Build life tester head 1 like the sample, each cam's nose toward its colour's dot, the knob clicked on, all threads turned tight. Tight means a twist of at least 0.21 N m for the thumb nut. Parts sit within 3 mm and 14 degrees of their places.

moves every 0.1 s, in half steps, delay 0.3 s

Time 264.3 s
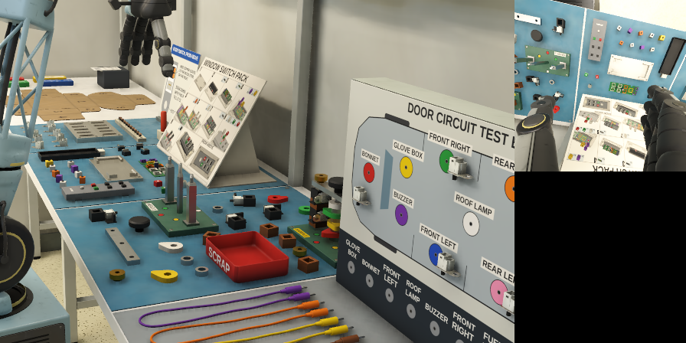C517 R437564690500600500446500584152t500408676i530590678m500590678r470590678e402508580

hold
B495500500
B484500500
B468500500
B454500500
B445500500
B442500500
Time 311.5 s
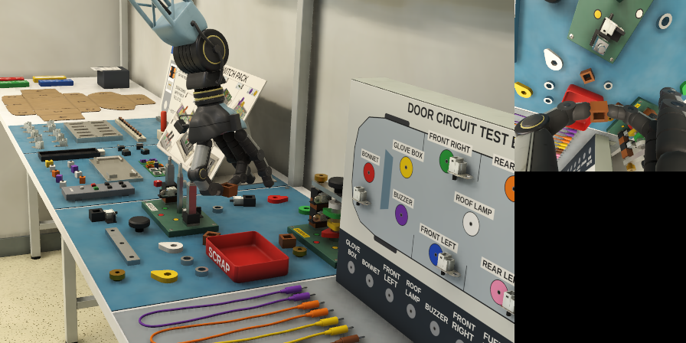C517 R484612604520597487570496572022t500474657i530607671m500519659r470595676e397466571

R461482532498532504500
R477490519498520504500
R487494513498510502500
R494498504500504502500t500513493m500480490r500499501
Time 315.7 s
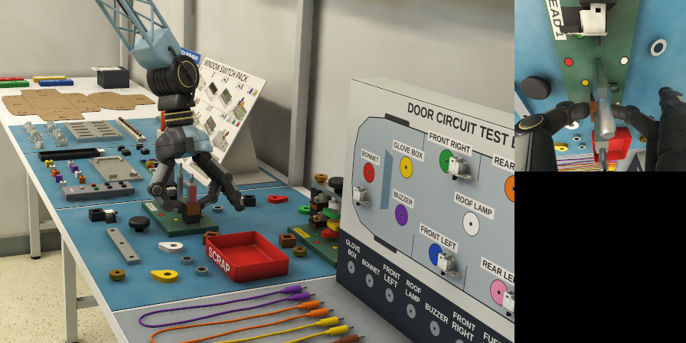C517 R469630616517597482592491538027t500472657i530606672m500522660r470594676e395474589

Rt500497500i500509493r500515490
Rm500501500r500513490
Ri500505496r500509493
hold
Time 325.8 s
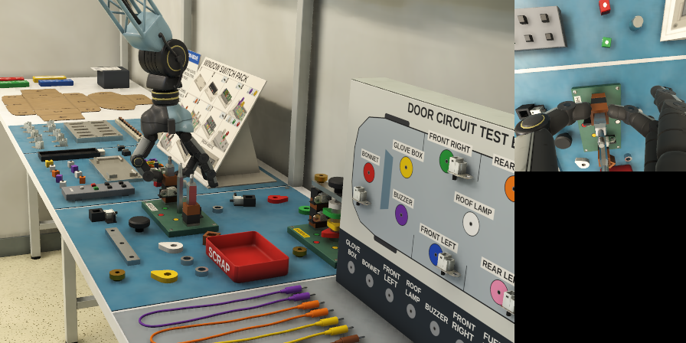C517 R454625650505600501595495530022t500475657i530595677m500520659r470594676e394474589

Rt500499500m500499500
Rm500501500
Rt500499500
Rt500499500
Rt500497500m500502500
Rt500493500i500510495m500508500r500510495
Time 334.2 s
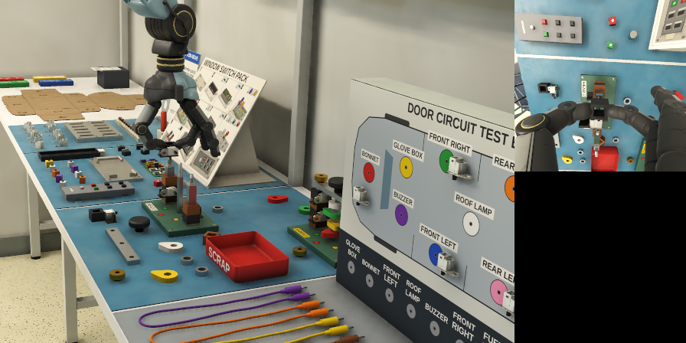C517 R454607648502600499590498543021t500475657i530595677m500520659r470594676e391468581

R500526500
R500524500
R502524500
R500524500
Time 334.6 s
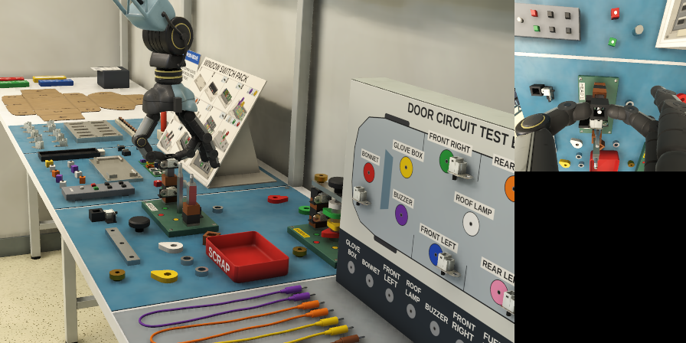C517 R454614648503600498590498543021t500475657i530595677m500520659r470594676e393470584

R500520500
R500512500
hold
hold
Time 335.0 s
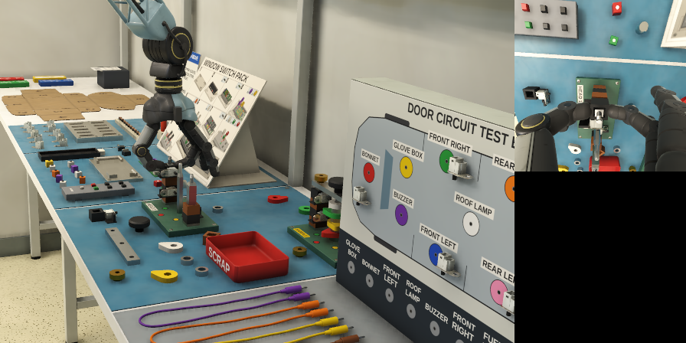C517 R454619648503600498590498543021t500475657i530595677m500520659r470594676e395472586

Rt500510496m500483492
Rt500503499m500494498
Rt500499500m500499500
Rm500501500
Rt500499500
hold
Rt500497500m500502500
Rt500492501i500510495m500508500r500510495
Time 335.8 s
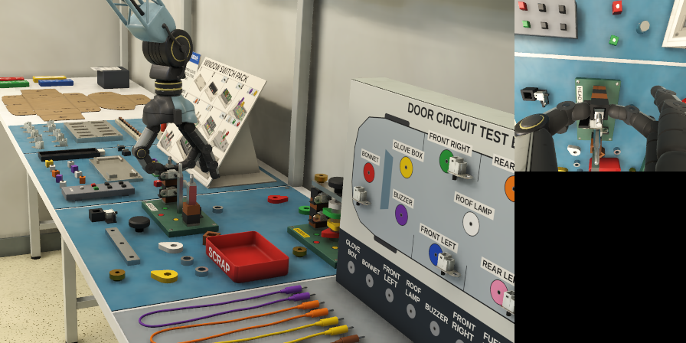C517 R454620648503600499590498543025t500473657i530595677m500522659r470594676e395472586

Rt500488501i500517491m500513500r500517491
Ri500517490r500517491
Rt500495501i500515490r500516490
Rt500499500i500512491m500502500r500515489
Ri500512491r500512491
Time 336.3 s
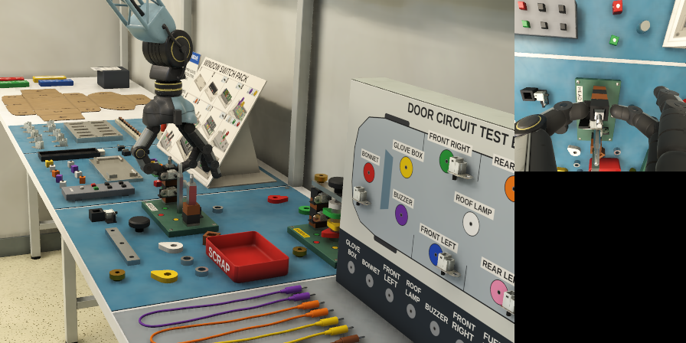C517 R454620648503600498590498543041t500466658i530606671m500531660r470606671e395472586

Ri500508493
Ri500505496r500503497
Ri500503497r500502498
R500496500r500503497
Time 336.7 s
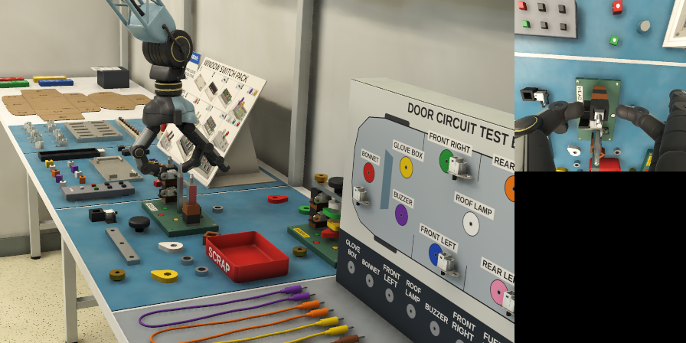C517 R454620648503600498590498543049t500463658i530622660m500535660r470622659e395472586

R500488500r500504496
R498478500
R498464498500502500500
R492456494500510500500r500503497
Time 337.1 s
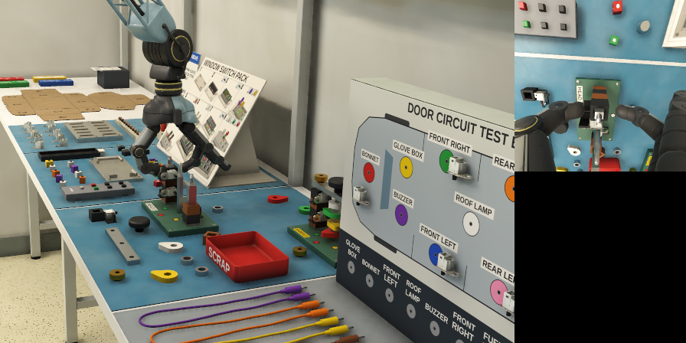C517 R454619648503600498590498543048t500463658i530622659m500535660r470622660e395472586

R469458479502538498500
R446466466502564496500
R434484459502578494500
R434502459500580494500
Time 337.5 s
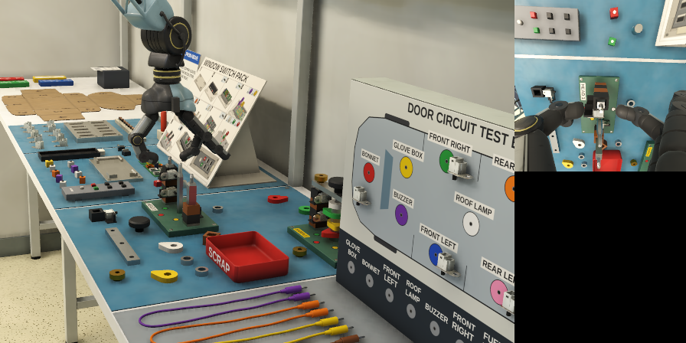C517 R452611646504600499595497532048t500463658i530622659m500535660r470621660e389467582

R434518461500580496500r500503497
R434530461500578496500
R436542459498578496500
R436558459496580496500r500503497
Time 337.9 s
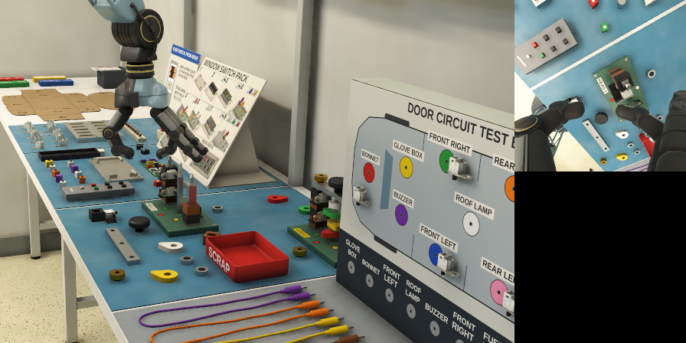C517 R438610638506600497597493476048t500463658i530622659m500535660r470621660e376462578

R434574461496580494500
R442572467496568494500
R459556474498552496500r500503497
R475534483498534498500
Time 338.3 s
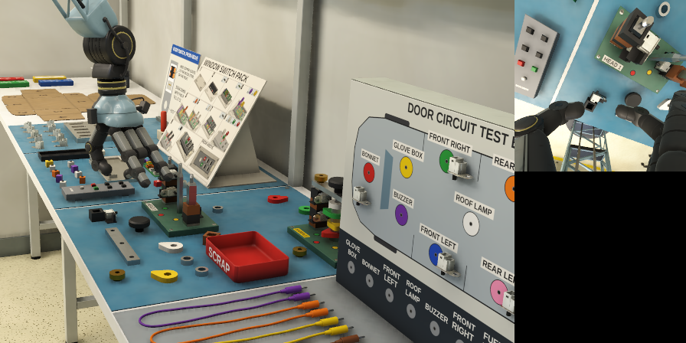C517 R425622629507599492568490427048t500463658i530622659m500535660r470619662e368463584

R483522489500520500500r500503497
R490512494500510500500r500507494
hold
hold
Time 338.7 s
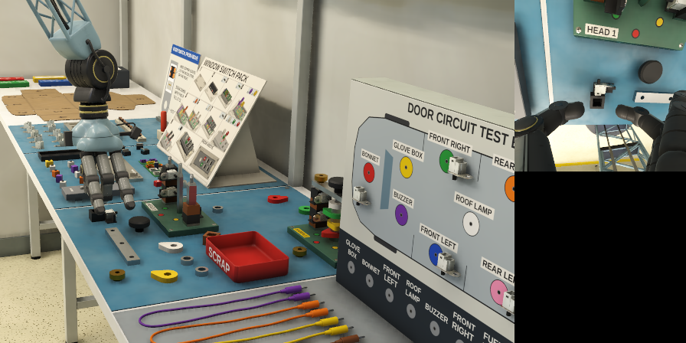C517 R418631625506599489544488411048t500463658i530622659m500535660r470617663e366466590

hold
hold
R502510502t500502500i500503497m500498501
R502522502t500505500m500495501
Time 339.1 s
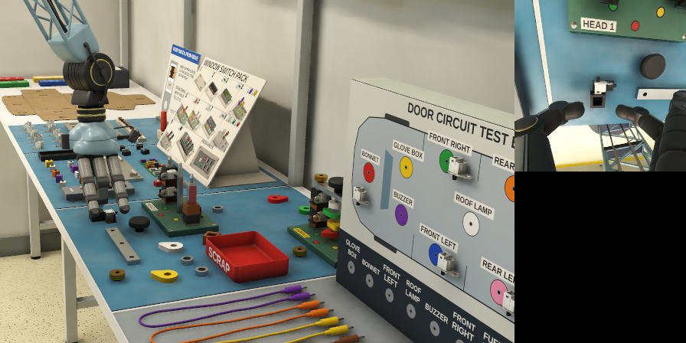C517 R417631625506599489543488410048t500463658i530622659m500535660r470624657e365466591

R502530502
R502530500i500503497m500495500
R502522500t500504500m500495500
R500514500t500505500m500495500
R500506500t500505500m500495500
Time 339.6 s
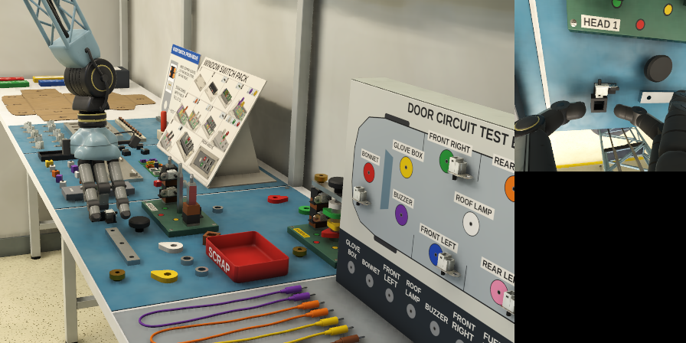C517 R418636625505599489543487411040t500467658i530622660m500531660r470625657e368469595

Rt500504500m500495500
Rt500503500m500495500
Rt500503500m500495500
Rt500503500m500495500
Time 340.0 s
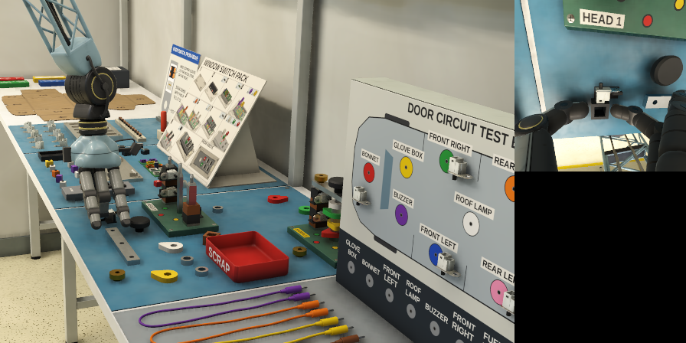C517 R418639625505599489543488410030t500471658i530621660m500525660r470625657e369470597

Rt500501499i500503497m500496498
Rt500507496i500500499m500487493r500497503
Rt500512493i500496503m500479488r500493506
Rt500514492i500494505m500478487r500491508
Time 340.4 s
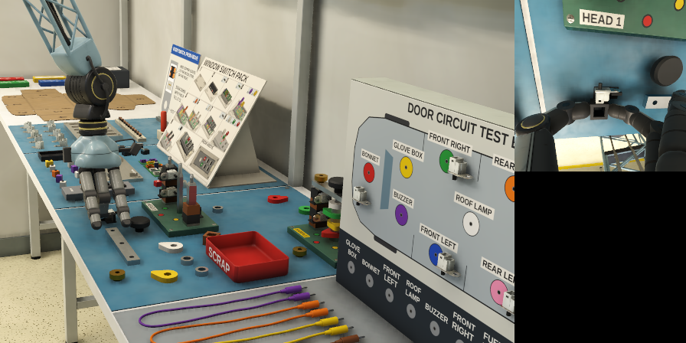C517 R418639625505599489543488410025t500473659i530621660m500521661r470625657e369470597

Rt500515493i500494504m500478488r500492507
R500498500i500496503r500492506
R500488500i500496503m500478489r500492506
R500474500500498500500i500494504r500494504
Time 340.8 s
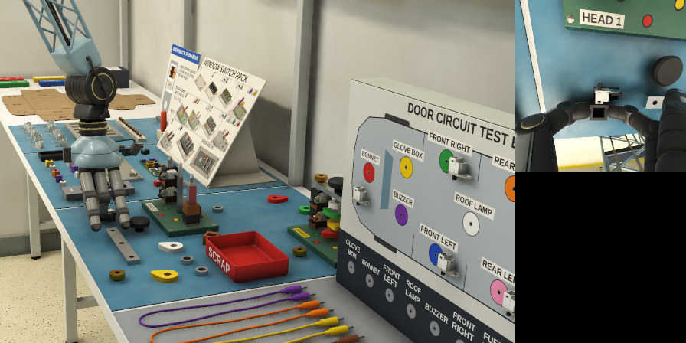C517 R418639625505599489543488410022t500474657i530613667m500519659r470617664e369470597

R506454498500494500500i500497502r500494504
R516438495500486500500r500497502
R544420492502462502500i500499500r500497502
R569410487502440502500
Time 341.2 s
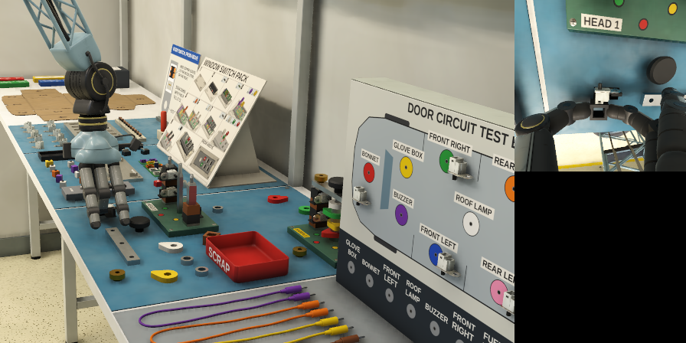C517 R418634625506599489545488411021t500474658i530607671m500519659r470608670e367467593

R583412482502430502500i500498501
R581420482502430502500i500495503
R579438484502432502500
R577460486500434504500
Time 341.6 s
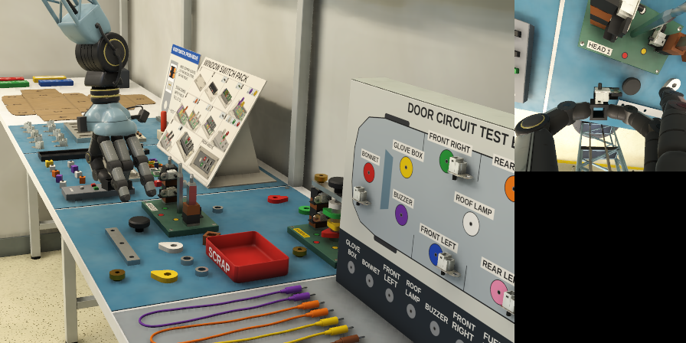C517 R431616623508599493574489433021t500474658i530606671m500519659r470606672e369460576

R575478486500436504500
R575486486502436502500
R575492484502436502500
R573498485500436502500
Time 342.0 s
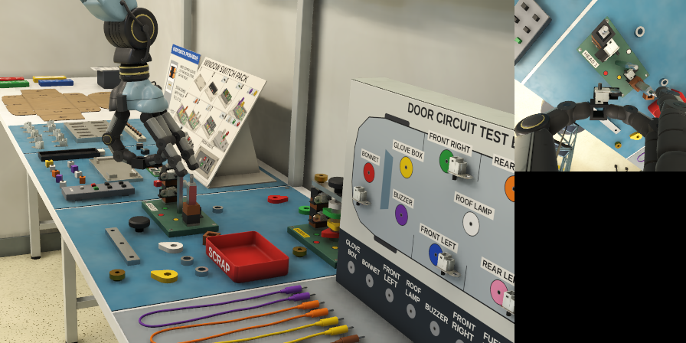C517 R447606620508600498597492476021t500474658i530601674m500519659r470606672e376458568

R569502487500440502500
R559500487500448502500
R548500490500460502500
R532500494500474500500
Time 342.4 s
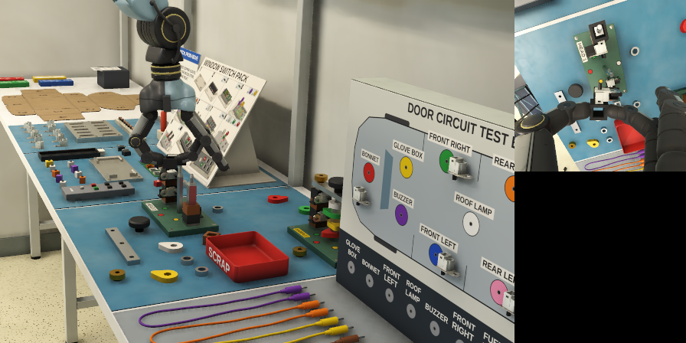C517 R462606617506600502598494521021t500474658i530601674m500519659r470606672e386460566

R518500497502484500500
hold
hold
hold
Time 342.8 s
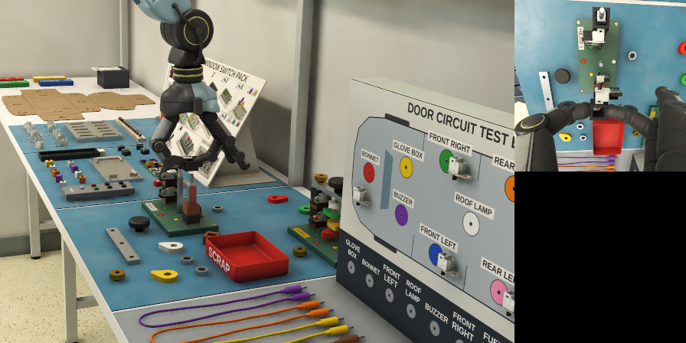C517 R470606616505600503591494542021t500474658i530601674m500519659r470606672e392462565

hold
hold
R500510500500500498500
R498520500
R498532500500500498500
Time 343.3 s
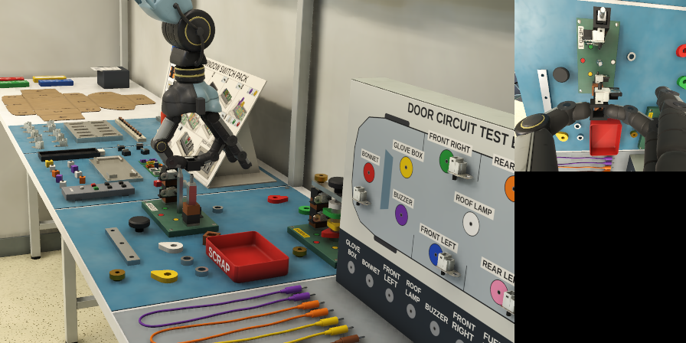C517 R470606616505600504590494542021t500474658i530601674m500519659r470606672e392462565

R500534500
R500530498
R500524498
R500522500
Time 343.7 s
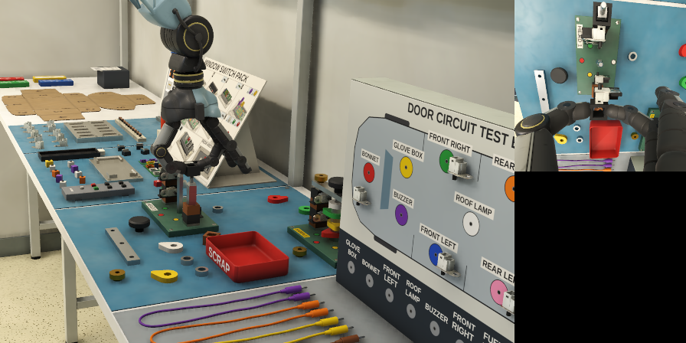C517 R470610616506600504590493542021t500474658i530601674m500519659r470606672e394464567

R500526500
R500536500
R500544500
R500538500
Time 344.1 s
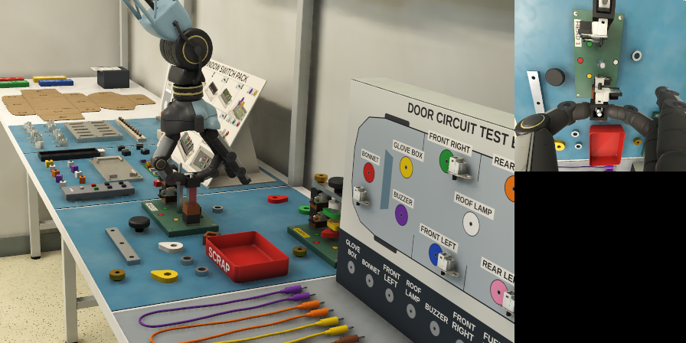C517 R470616616506600504590493542021t500474658i530601674m500519659r470606672e397465569

R500526500t500515492m500479490
R500510500
hold
hold
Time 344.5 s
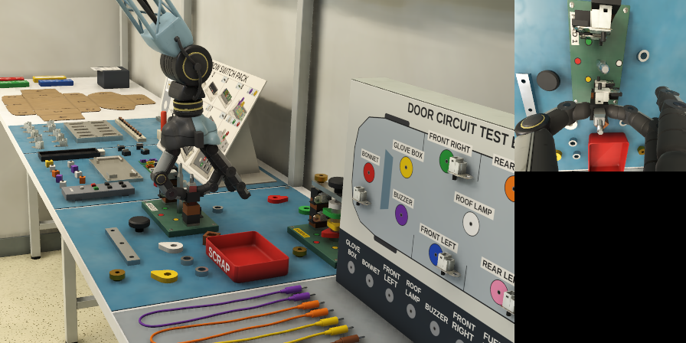C517 R470624616506600503590493542021t500474658i530601674m500519659r470606672e401468572

Rt500511494m500483492
Rt500504498m500494498
Rt500499500m500499500
Rm500500501
Rt500499500m500501500
Rt500499500
Rt500497500m500502499
Rt500493501i500508495m500508499r500506496
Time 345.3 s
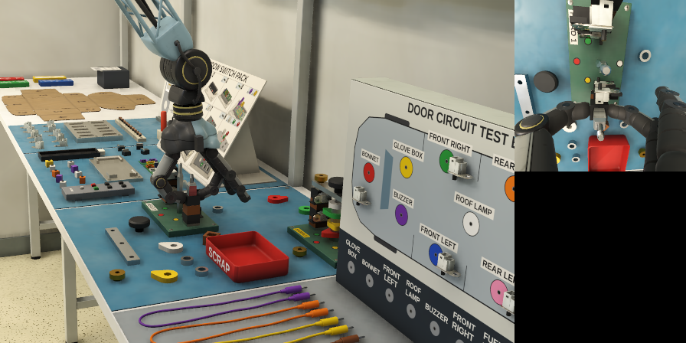C517 R470624616506600504590493542026t500473658i530601674m500522660r470606672e401468572

Rt500489501i500513491m500513500r500510493
Rt500491502i500514491m500512500r500510493
Rt500495500i500514490r500509493
Rt500499500i500512491r500508494
Rt500500499
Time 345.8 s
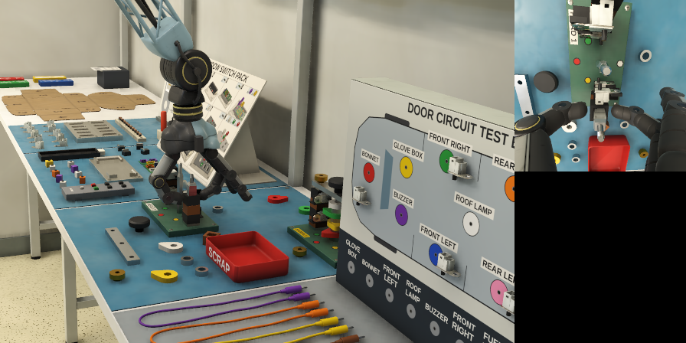C517 R470624616506600504590493542044t500464659i530612667m500532660r470614666e401468573

Ri500505495r500505496
Rm500499501r500505495
Rr500504496
R500496500
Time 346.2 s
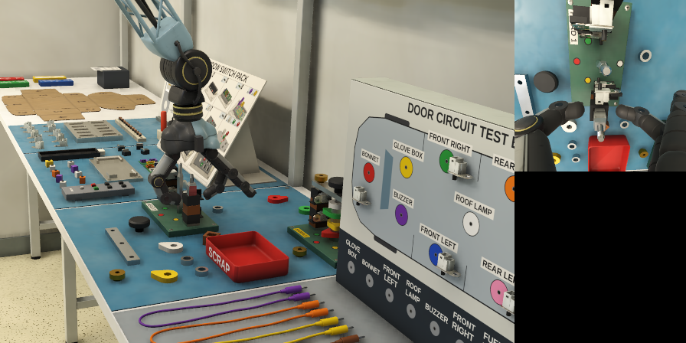C517 R470624616506600504590493542049t500463658i530623659m500535660r470621661e401468573

R500490500r500503497
R500480498r500503497
R500470498
R502466496500496500500r500503497
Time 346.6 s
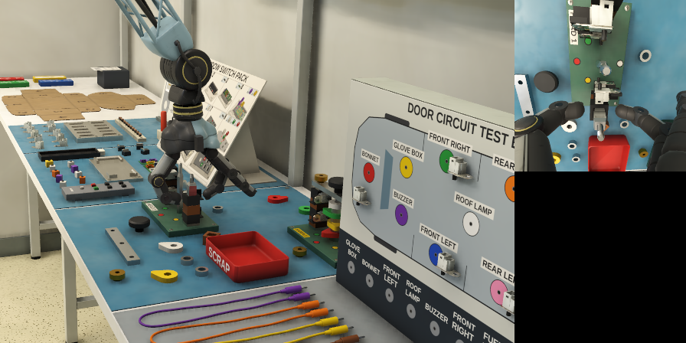C517 R470624616506600504590493542048t500463658i530624657m500534660r470620661e400468572

R513486475500476500500r500503497
R528512453500452498500r500503497
R537542438502440498500r500503497
R535556438502438500500r500503497
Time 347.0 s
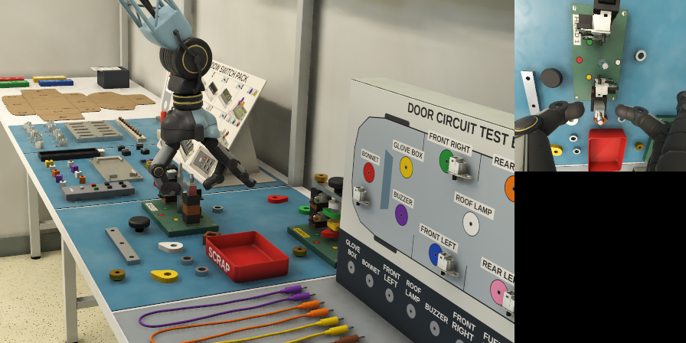C517 R471618614506600504587493548048t500463658i530624657m500534660r470618663e398466568

R528552449500450500500
R520536465500466498500r500505496
R511522479502478498500r500506495
R507514486502486500500
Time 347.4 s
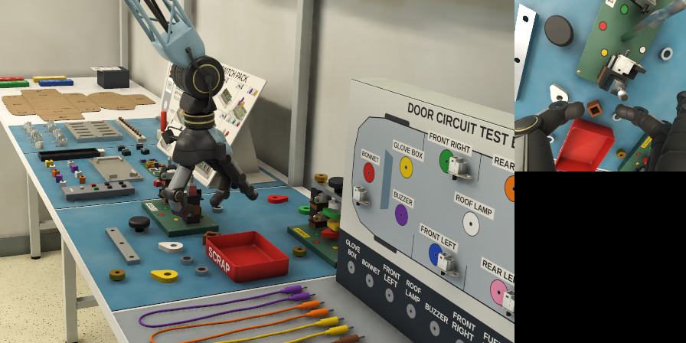C517 R478628602505600507560492579048t500463658i530624657m500534660r470615665e411470560

R504508492500494500500r500505496
Rr500505496
hold
Rr500503497
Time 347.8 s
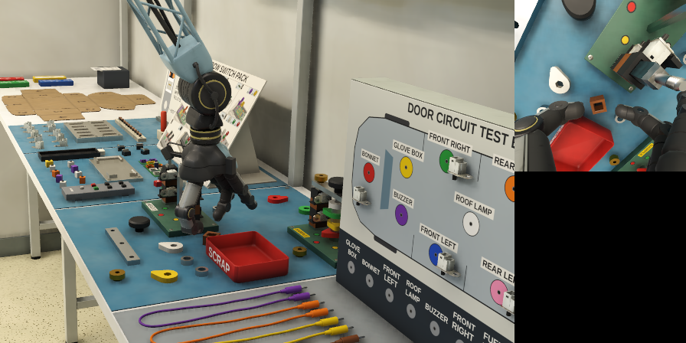C517 R480632598504600508550491586048t500463658i530624657m500534660r470619662e415471557

Rr500503497
hold
Rr500504496
hold
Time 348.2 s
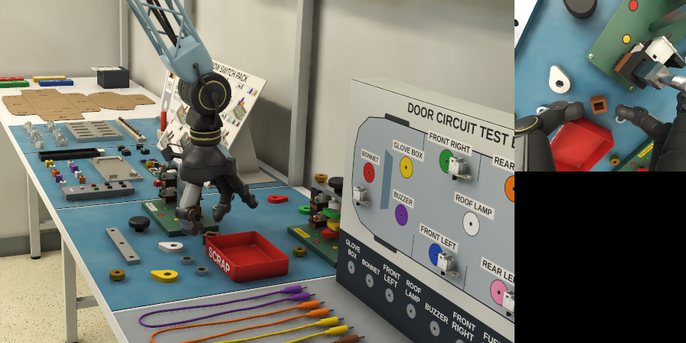C517 R480632599505600508551491586048t500463658i530624657m500534660r470622660e415471558

Rt500501500m500499500r500503497
R500510500t500505500m500496500
R500522498
R500530498m500495500
R502530500t500503500m500495500
R500524500t500506500m500495500
R500516500m500495500
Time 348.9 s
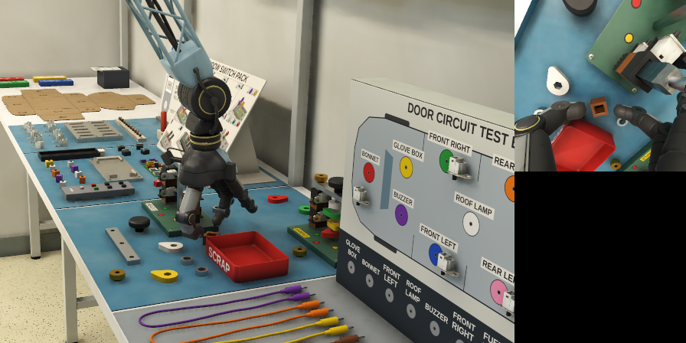C517 R480635598505600508551491586040t500467658i530624657m500530660r470621660e417473559

R500506500m500495500
Rt500503500m500495500
Rt500503500m500495500
Rt500503500m500498500
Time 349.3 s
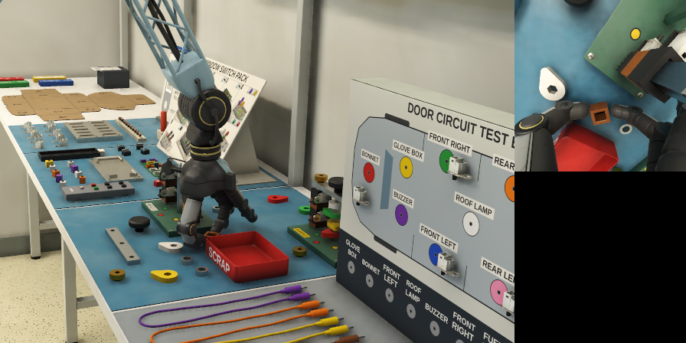C517 R480639598505600508551491586030t500472658i530624657m500525660r470621660e419475560

Rt500503497i500498502m500492496r500502498
Rt500509495i500495505m500484491r500499501
Rt500513492i500493506m500477486r500495504
Ri500492506m500479488r500493506
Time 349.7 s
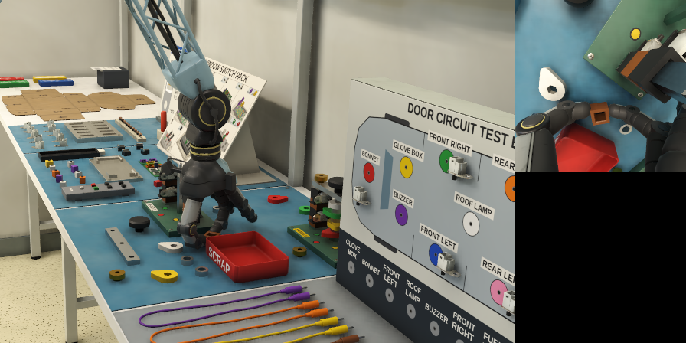C517 R480639598505600508551491586025t500473659i530624657m500522661r470621661e419475560

Rt500514494i500492506m500478489r500492506
Ri500492506r500493505
Ri500492505r500495503
Rt500514493i500492505r500498501
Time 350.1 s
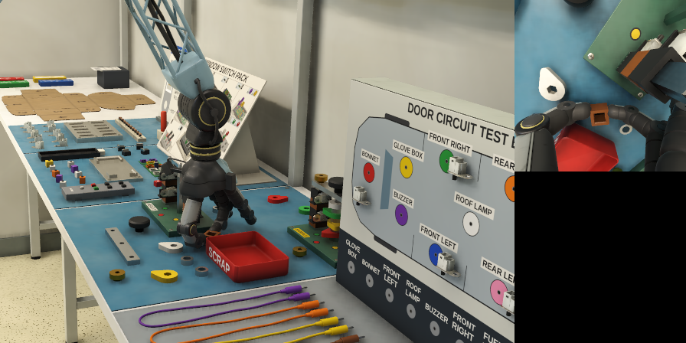C517 R480639598505600508551491586022t500474657i530616664m500519658r470614666e419475560

R500498500i500492505
R500488500i500492505
R500476500i500492505
R496458504500506500500
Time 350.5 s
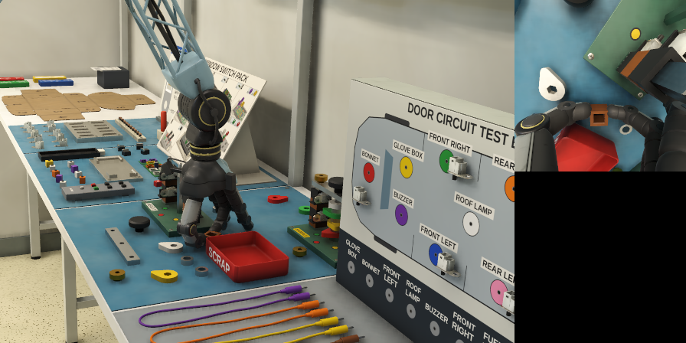C517 R480639598505600508551491586021t500475657i530607670m500519659r470604673e419475560

R493442514500512500500
R482420533498528502500
R472404549496544502500
R467400560494552502500
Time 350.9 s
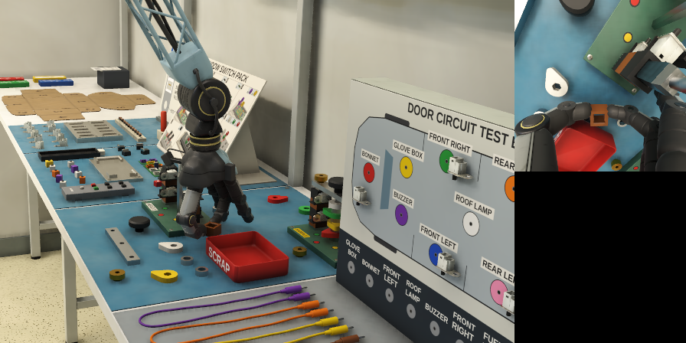C517 R479631600505600508554491583021t500475657i530599675m500520659r470603673e413471559

R467408560494552502500
R472434549496546502500
R478460539498536502500
R485482527498526502500
